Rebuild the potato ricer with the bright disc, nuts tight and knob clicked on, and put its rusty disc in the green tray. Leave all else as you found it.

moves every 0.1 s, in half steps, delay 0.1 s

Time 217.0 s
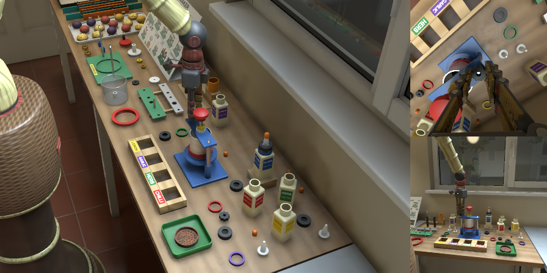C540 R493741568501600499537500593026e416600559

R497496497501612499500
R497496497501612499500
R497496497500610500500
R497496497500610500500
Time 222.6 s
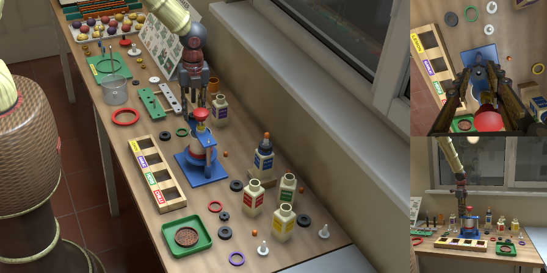C540 R493741568501600500592499540033e415600559

R497498497500392500500
R497498497500394500500
R497496497500400500488
R499496499500434500500
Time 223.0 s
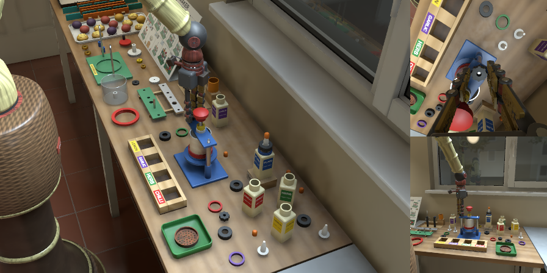C540 R493741568501600500535500594033e415600559

R499496499500472500500
R499496499500492500500
hold
R499496496
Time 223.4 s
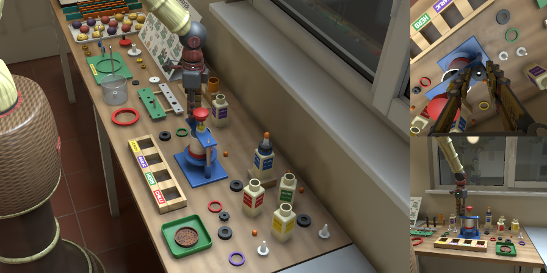C540 R493741568501600499514500599026e415600559

hold
hold
hold
R499496496500546500500
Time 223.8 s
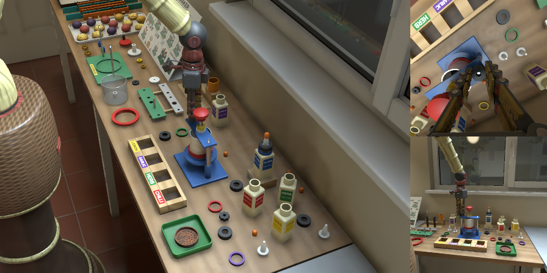C540 R493741568501600500514500599026e415600559

R499496496500594500500
R499496496501610499500
R499496496501612499500
R499496496500612500500
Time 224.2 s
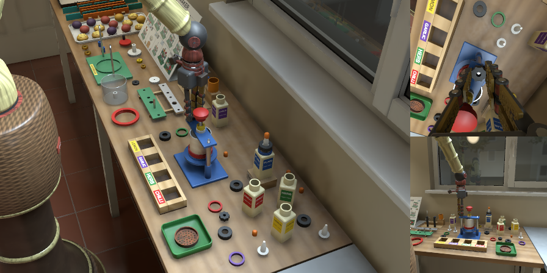C540 R493741568501600500578499563025e415600559

R499496496500612500500
R499496496499612499500
R499496496499604499510
R499496496500564500507
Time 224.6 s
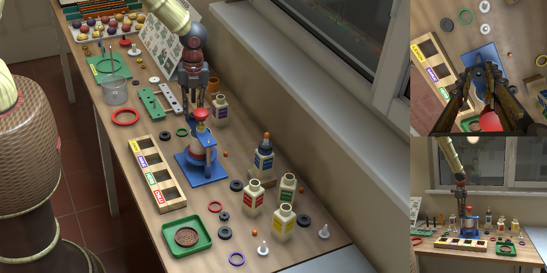C540 R493741568501600500599499487025e415600559

R499496496500514500500
R499496496500458500500
R499496496500414500500
R499496496500396500500
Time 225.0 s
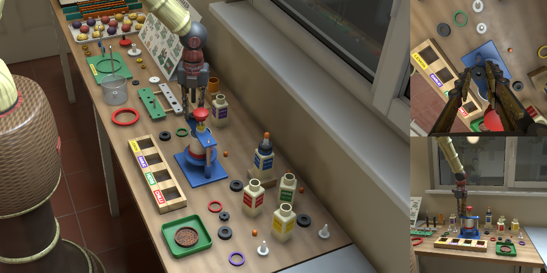C540 R493741568500600500599500511033e416600559

R497498497500394500500
R497498500500394500500
R497496500500392500500
R497496497500392500500
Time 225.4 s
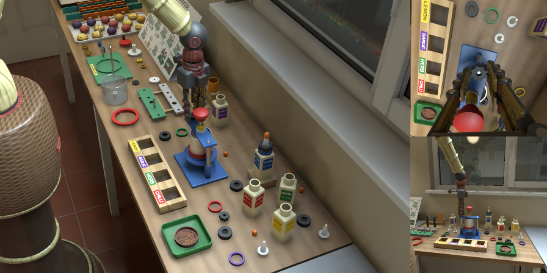C540 R493741568501600500561500579032e416600559

R497496497500400500489
R497498497500436500500
R499496499501476499500
R499496499500494500500
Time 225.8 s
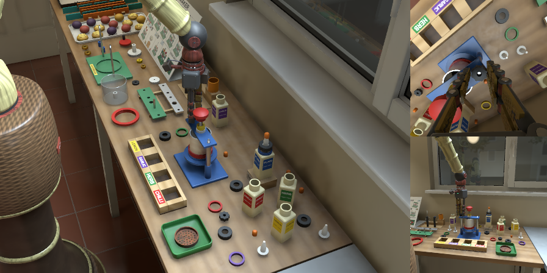C540 R493741568501600500516500599031e415600559

R499496499500504500500
R499496496500544500500
R499496496501586499500
R499496496501608499500
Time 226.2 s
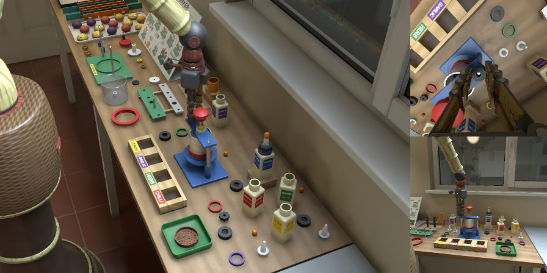C540 R493741568501600500546500589025e415600559

R499496496500612500500
R499496496500612500500
R499496496500612500500
R499496496500612500500
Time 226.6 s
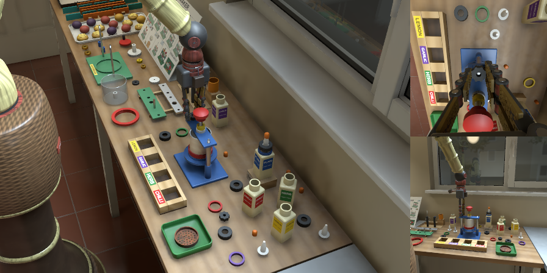C540 R493741568501600500593499536025e415600559

R499496496499604499510
R499496496499564499508
R499496496500514500500
R497496494500458500500
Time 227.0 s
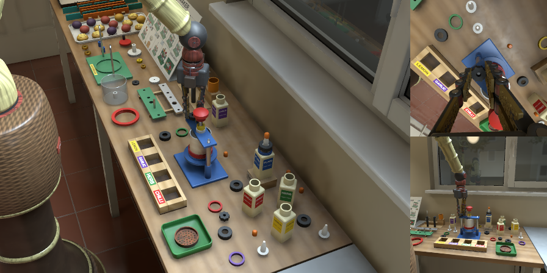C540 R493741568501600500598499479025e415601559

R497496494500414500500
R497496497500396500500
R499498499500392500500
R499498499500392500500
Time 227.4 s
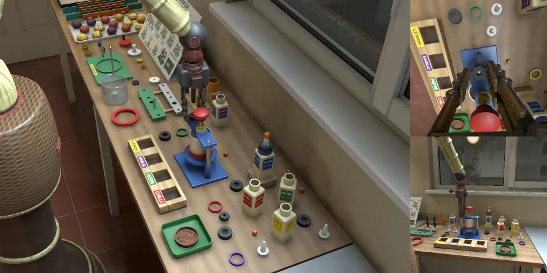C540 R493741568501600500587500549033e415600559

R499496499500394500500
R499496499500394500500
R499496499500400500488
R497496497500436500500
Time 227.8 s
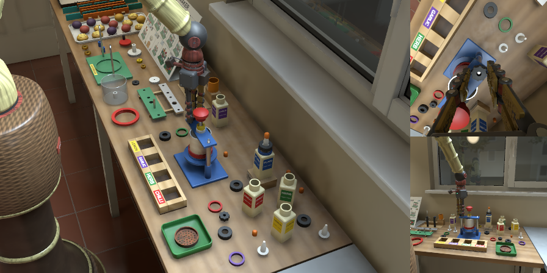C540 R493741568501600500535500594033e415600559

R497496497500474500500
R497498497500492500500
R497498497500504500500
R499498496500544500500
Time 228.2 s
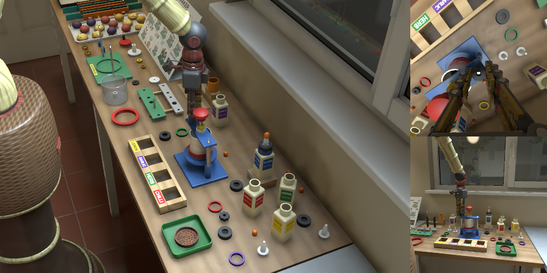C540 R493741568501600500516500599026e415600559

R499498496500588500500
R499498496500608500500
R499498496500612500500
R499498496500612500500
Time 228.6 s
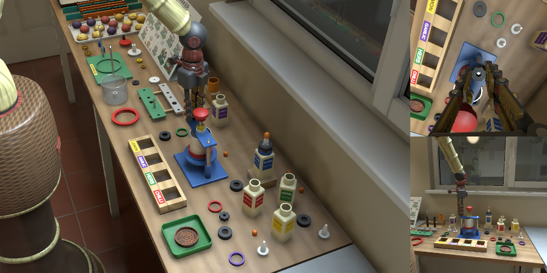C540 R493741568501600500578500563025e415601559

R499498496500612500500
R499498496499612499500
R499498496499604499510
R499498496500564500508
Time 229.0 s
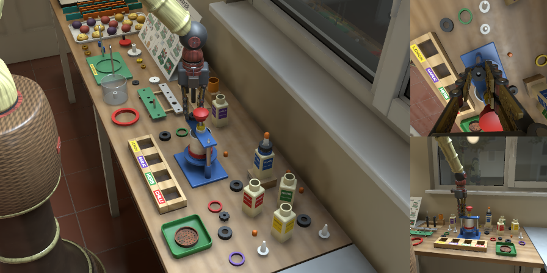C540 R493741568501600500599499487025e415601559

R497498494500514500500
R497498494500458500500
R497498494500414500500
R499496496500396500500
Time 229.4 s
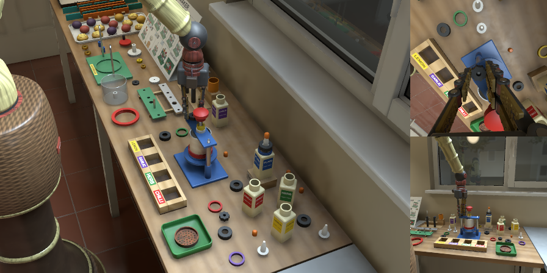C540 R493741568500600500599500510034e416601559

R499496499500394500500
R497496500500392500500
R497496500500392500500
R499496499501394499500
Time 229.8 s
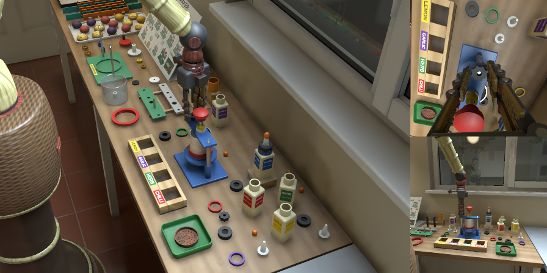C540 R493741568500600500561500579033e415601559

R499496499501400499488
R497496497500434500500
R497496497500472500500
R499498499500492500500
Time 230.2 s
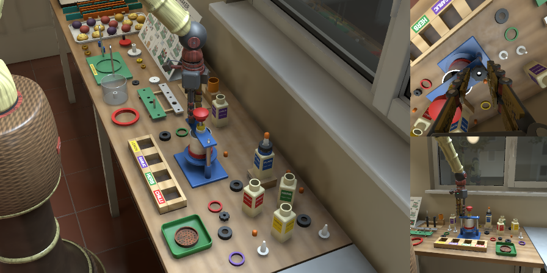C540 R493741568501600500515500599031e415600559

hold
hold
hold
hold
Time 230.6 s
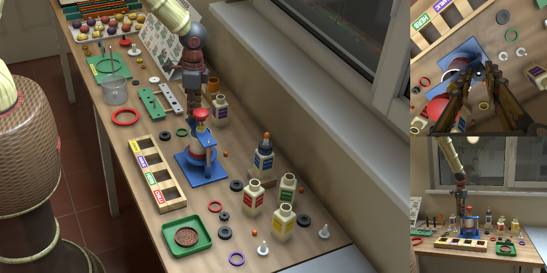C540 R493741568501600500514500599025e415601559

R499498496500546500500
R499498496500592500500
R499498496500610500500
R499498496500612500500
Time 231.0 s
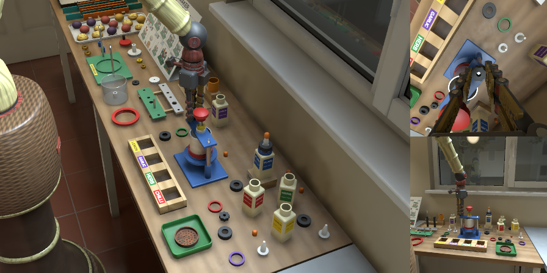C540 R493741568501600500563500577025e416601559

R499498496499612499500
R499498496499612499500
R499498496500610500500
R499498496500602500510
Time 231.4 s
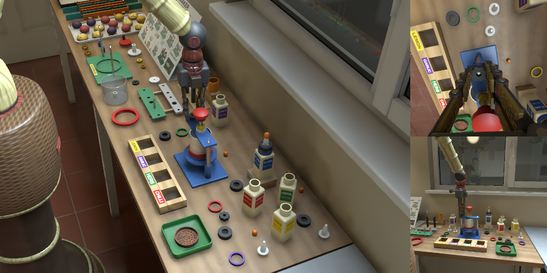C540 R493741568501600500600499505025e416601559

R499498496500564500508
R499498496499514499500
R499498496499456499500
R497496497500414500500
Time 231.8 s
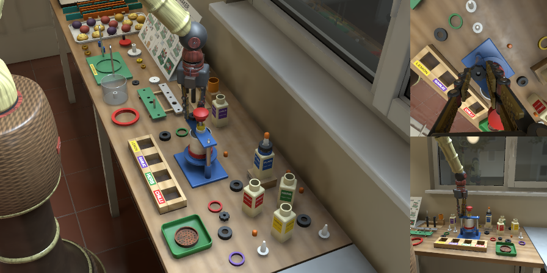C540 R493741568501600500600499491036e415601559

R497496497500396500500
R499496499500392500500
R497496500500392500500
R499496499500394500500
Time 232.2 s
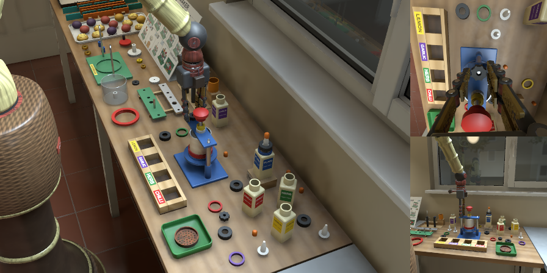C540 R493741568501600500575499566033e415601559

R497496497500394500500
R497496497500400500488
R497498497500436500500
R499498499500474500500
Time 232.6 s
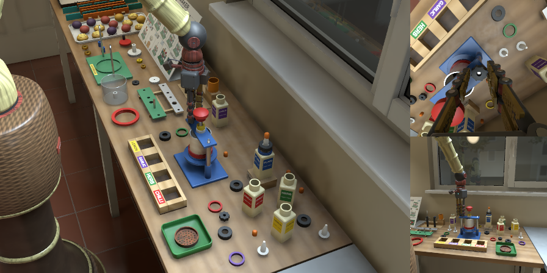C540 R493741568501600500518500598033e415600559

R499498499500492500500
R499496499500504500500
R497496497500544500500
R497496497500588500500
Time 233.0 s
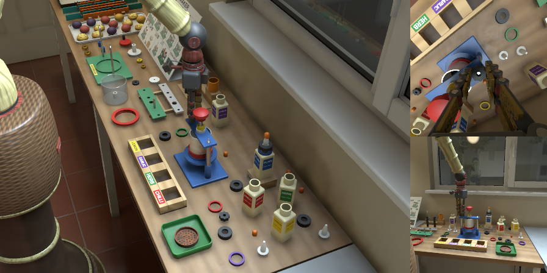C540 R493741568501600500528500596026e415601559

R497496497500608500500
R497496497500610500500
R497496497500610500500
R497496497500612500500
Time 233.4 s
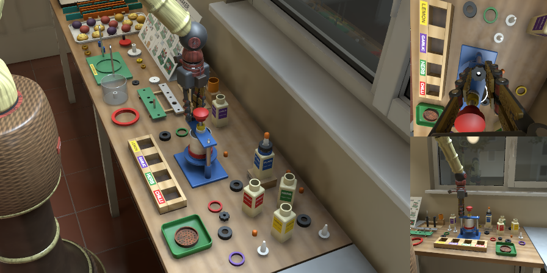C540 R493741568501600500589500545025e415601559

R497496497500612500500
R499496496500602500510
R499496496500562500507
R499496496499512499500
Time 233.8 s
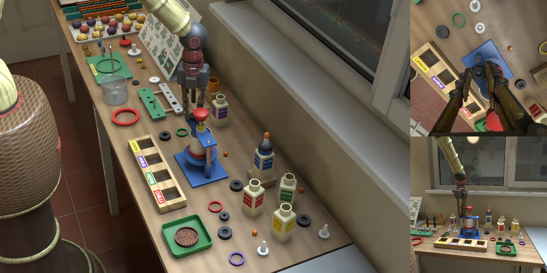C540 R493741568501600500597499478025e416601559

R499496496500456500500
R499496496500412500500
R499494499500394500500
R497496500500392500500
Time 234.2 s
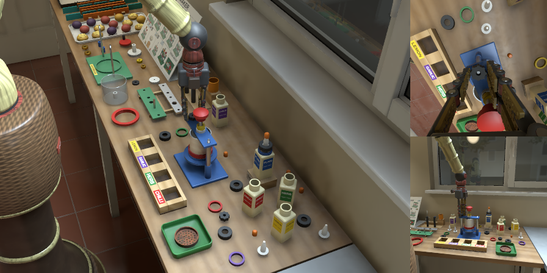C540 R493741568501600500595500530033e415601559

R499496499500394500500
R497498497500394500500
R497498497500392500500
R497498497500400500489
